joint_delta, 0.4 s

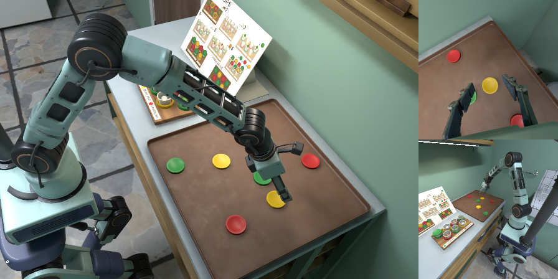R joints 29 29 1 100 10 26 -20, 585 -276 101, 42 -13 -90, -29 -96 1, 77. Torso joints 290. Base. Camera 135 -652 918, 31 57 -76, 89 -45 4

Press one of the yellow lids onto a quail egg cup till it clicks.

R503523506509504467495493
